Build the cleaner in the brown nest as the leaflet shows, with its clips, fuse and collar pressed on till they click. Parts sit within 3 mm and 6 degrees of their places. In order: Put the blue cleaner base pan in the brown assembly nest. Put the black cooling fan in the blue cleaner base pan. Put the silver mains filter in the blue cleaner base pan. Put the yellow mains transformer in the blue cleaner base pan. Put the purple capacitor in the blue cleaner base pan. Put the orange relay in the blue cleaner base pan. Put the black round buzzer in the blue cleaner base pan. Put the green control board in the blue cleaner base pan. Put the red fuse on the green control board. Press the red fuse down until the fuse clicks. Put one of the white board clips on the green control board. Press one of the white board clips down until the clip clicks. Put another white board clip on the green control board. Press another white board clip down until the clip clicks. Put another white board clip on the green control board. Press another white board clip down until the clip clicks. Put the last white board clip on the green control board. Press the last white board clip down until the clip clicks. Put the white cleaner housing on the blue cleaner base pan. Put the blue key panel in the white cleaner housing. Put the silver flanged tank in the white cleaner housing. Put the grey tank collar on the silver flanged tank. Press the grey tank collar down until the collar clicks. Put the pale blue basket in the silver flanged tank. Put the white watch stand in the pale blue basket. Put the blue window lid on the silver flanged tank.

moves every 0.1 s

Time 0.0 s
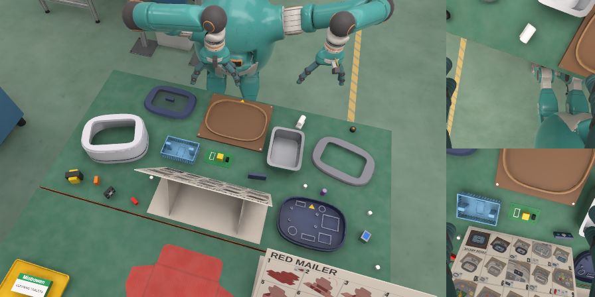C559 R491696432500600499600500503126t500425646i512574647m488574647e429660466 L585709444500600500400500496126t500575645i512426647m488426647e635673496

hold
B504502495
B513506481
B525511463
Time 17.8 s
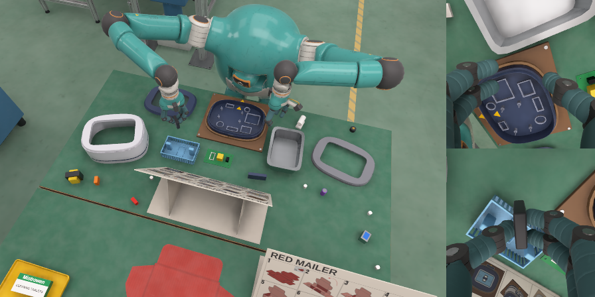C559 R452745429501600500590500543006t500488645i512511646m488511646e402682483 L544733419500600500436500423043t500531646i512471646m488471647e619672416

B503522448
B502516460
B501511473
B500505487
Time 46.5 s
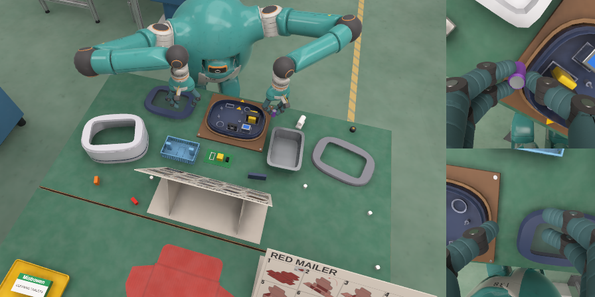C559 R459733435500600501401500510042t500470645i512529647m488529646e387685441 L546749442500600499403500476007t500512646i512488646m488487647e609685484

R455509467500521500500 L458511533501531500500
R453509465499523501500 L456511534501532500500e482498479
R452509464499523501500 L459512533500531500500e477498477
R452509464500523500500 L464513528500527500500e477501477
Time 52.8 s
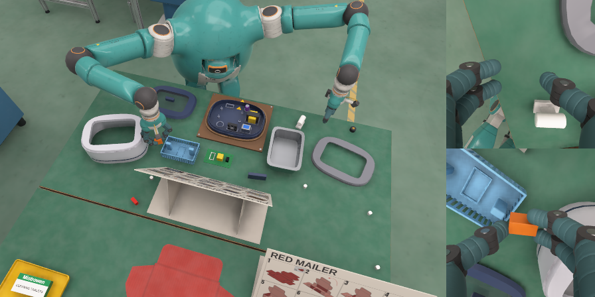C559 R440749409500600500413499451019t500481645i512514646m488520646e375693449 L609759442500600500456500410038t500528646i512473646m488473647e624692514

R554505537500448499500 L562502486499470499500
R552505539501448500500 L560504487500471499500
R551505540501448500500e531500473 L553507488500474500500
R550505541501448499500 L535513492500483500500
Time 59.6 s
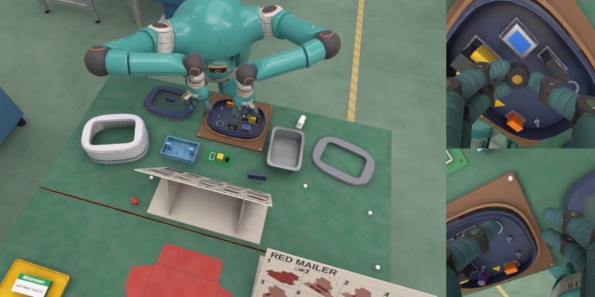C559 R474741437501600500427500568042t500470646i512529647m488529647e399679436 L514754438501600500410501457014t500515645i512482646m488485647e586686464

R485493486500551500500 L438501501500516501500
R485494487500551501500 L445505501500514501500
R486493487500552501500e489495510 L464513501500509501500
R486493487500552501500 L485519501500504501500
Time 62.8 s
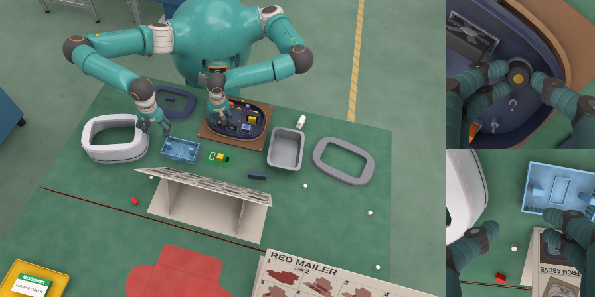C559 R434741407501600501600500491042t500470646i512529647m488529647e376684453 L493767440503600502403503475020t500518646i512480646m488483646e563693453

R456522464499520501500 L500486499t500512499i500489500m500489500
R462523457500520501500e502504495 L500475497500498500500t500513499i500492500
R471524451500520501500e512500485 L501470483500487500500t500508499
R481523446499520500500 L501474466499474500500t500502500
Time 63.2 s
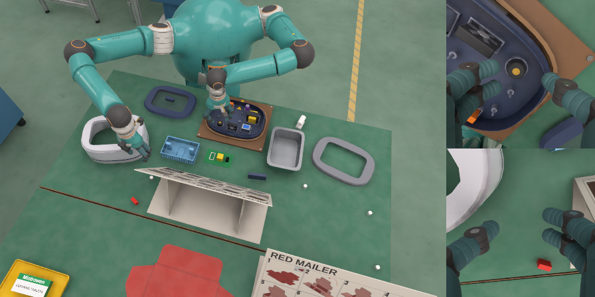C559 R418751388500600501592500461042t500470646i512529647m488529647e376687451 L494756435503600502408503462040t500530645i512472646m488473646e563688454

R490523442499520500500 L501492451499463501500
R497521441499519501500 L502512442499457501500
R501519444499517501500 L503521442499457500500
R503517450499515500500 L503520448498460500500
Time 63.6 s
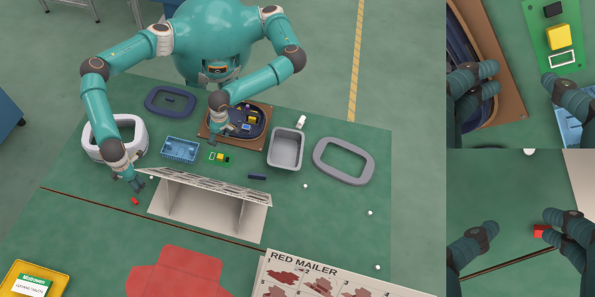C559 R416760364500600501578501438042t500470646i512529647m488529647e391691436 L495760411501600502447502416040t500529645i512472646m488472646e557692452

R503516462498511500500 L502517458498468500500
R503515476498507500500 L501513470498477501500
R503509488499504500500 L500507484499487501500
hold
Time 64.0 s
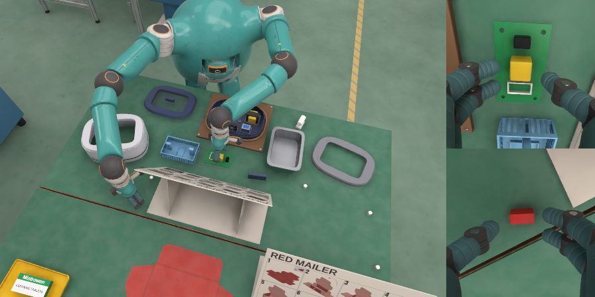C559 R417765355500600500571500430042t500470646i512529647m488529647e402698428 L495765400500600501474501404040t500529645i512472646m488472646e550697450

R501500499
L500500500
hold
R501500500
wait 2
R500499500
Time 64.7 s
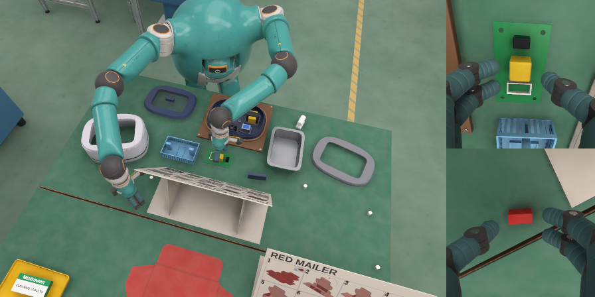C559 R417765355500600500572500430042t500470646i512529647m488529647e403698428 L495765400500600501473500404040t500529645i512472646m488472646e550698450

hold
hold
hold
L500505500499500499500t500493500i500506500m500506500
L500510500t500488500i500511500m500511500
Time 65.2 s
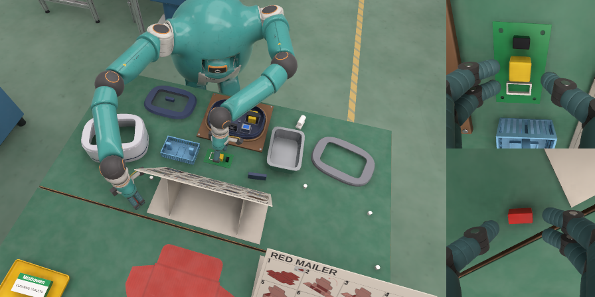C559 R417765355500600500572500430042t500470646i512529647m488529647e403698428 L495766400500600500473500404038t500528645i512473646m488473646e550698450

L500512501t500488500i500511500m500511500
L500510500t500499500i500501500m500500501
L500507500t500496498i500502499m500502499
L500506500t500491496i500506498m500507497
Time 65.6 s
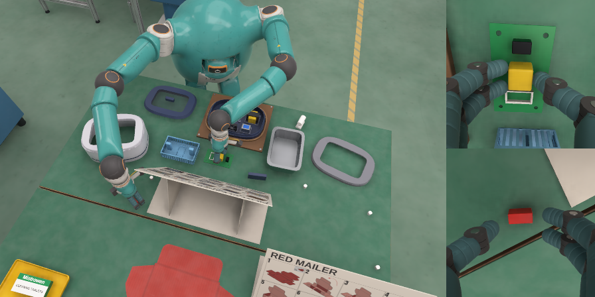C559 R417765355500600500572500430042t500470646i512529647m488529647e403698428 L495770401501600500473500404023t500520645i512480646m488480647e550700450

Lt500484494i500512497m500513496
Li500511497
hold
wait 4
L500491501
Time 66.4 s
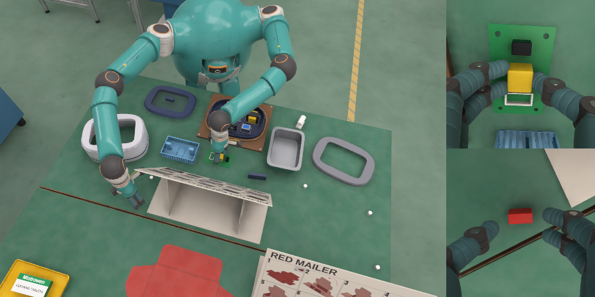C559 R417765355500600500572500430042t500470646i512529647m488529647e403698428 L495770401500600500473500404019t500518644i512482646m488482646e550700450

L501480503
L504471514
L507468527e521470508
R501500500 L510474541e530471511
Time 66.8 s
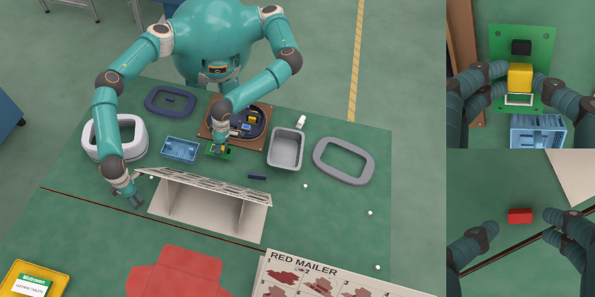C559 R417765355500600500572500430042t500470646i512529647m488529647e403698428 L497759407500600499473499404019t500517644i512481646m488482646e555691452

L512483550e535477513
L513489554e533480514
L513488554
L513489555
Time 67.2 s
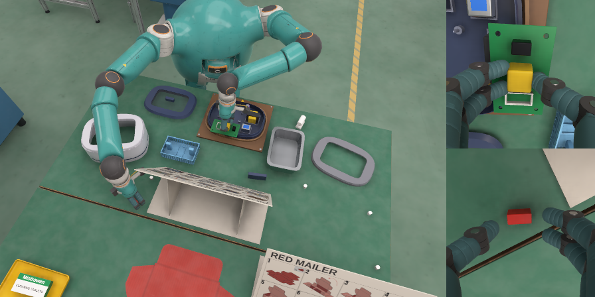C559 R417765355500600500572500430042t500470646i512529647m488529647e403698428 L502753429500600499473499404019t500517644i512481646m488482646e570682458

L512491553
L511503546
L509515537
L505520521
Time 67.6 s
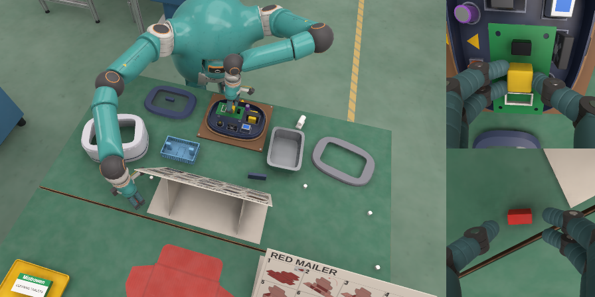C559 R417765355500600500572500430042t500470646i512529647m488529647e403698428 L507754449500600499473499404019t500517644i512481646m488482646e578678463

L501519508
L500512501
L500504500501500500500
hold
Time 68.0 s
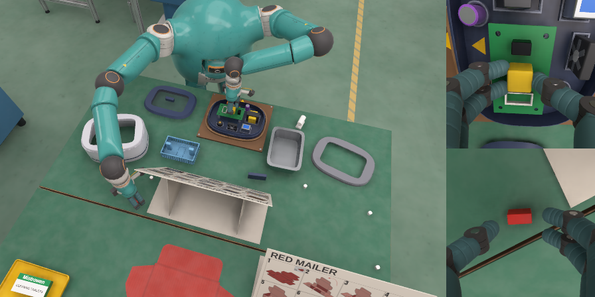C559 R417765354500600500572500430042t500470646i512529647m488529647e403698428 L507760451500600500473500404019t500517644i512481646m488482646e578681462

hold
L499502499501501500500
L498505499502501499500
L498507500
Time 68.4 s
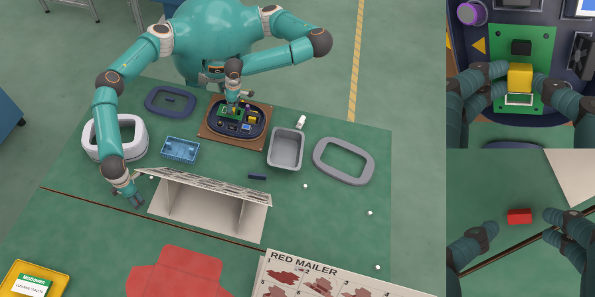C559 R417765355500600500572500430042t500470646i512529647m488529647e403698428 L507761451501600502473502404019t500517644i512481646m488482646e578682461

L499508500
L500509500e499500499
L500508500e499501499
L500504500
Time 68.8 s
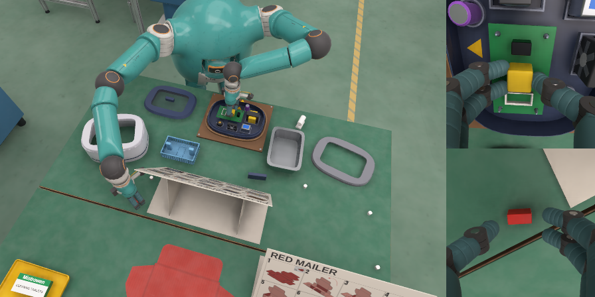C559 R417765355500600500572500430042t500470646i512529647m488529647e403698428 L506764451501600502473502404019t500517644i512481646m488482646e576683460

hold
hold
R499505501t500510500i500491500m500491500 L500500500t500494498i500506498m500506498
R498510502500499500500t500513500i500487500m500488500 L499499499t500499500i500501500m500501500
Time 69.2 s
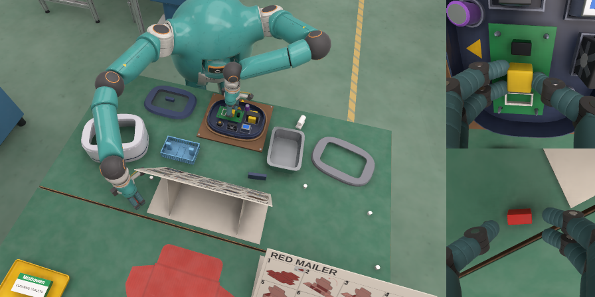C559 R417766355500600500572500430040t500471646i512528647m488528647e403698428 L507764451501600502473502404019t500518644i512481646m488482646e576683460

R498512501t500509500i500492500m500491500 Lt500501500i500498500m500498500
R499510500t500505498i500496499m500496499 L499498500t500502500
R501508500t500502500i500497500m500497500 L500495500
R500506500t500504499i500497499 L500492500
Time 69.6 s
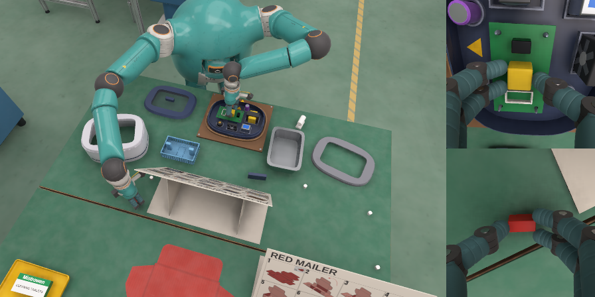C559 R417770355500600500572500431022t500480645i512520647m488520646e402700428 L506763451501600502472502404023t500520645i512479646m488479646e576683460

Rt500508498i500495499m500495499 L500489500
R500502500t500510497i500494498m500494498 L500487499
Ri500494498m500493497 L500491499t500501500m500499500
Rt500510497i500493498 Lt500502500
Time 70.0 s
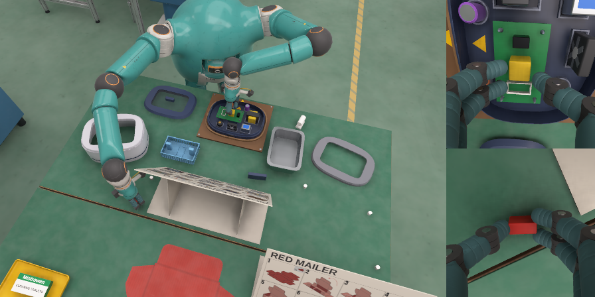C559 R417770355500600500572500431021t500481646i512518646m488520647e402700428 L506759451501600502473502404024t500520645i512479646m488479646e577681461

Rm500492498 Li500499500
Rm500492498
R500499500 L502499499500501500500t500498500i500502500m500503500
R501491503500499500500 L509494494500504500500i500502500m500502500
R502482509500496500500i500497499m500490497e491484508 L518488489500507501500m500503500
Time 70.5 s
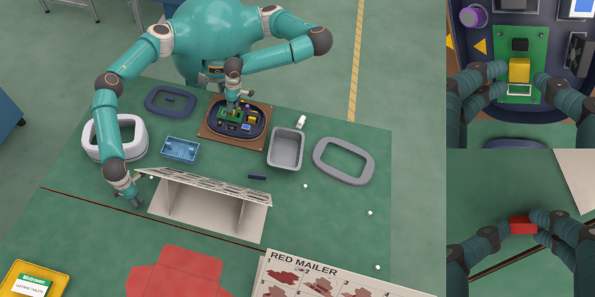C559 R417769356500600500573500431019t500482646i512516646m488521647e401699428 L508757450501600502470502405023t500520645i512480646m488480646e579681462

R504481524500490500500e478478516 L529482483499510501500
R507486539500485500500 L537477479499513500500t500501501i500500501m500500501
R508490550501481500500 L542473475500515500500t500499500i500501500m500501500
R510491556501477499500 L545470471500517501500t500500501i500500501m500500501
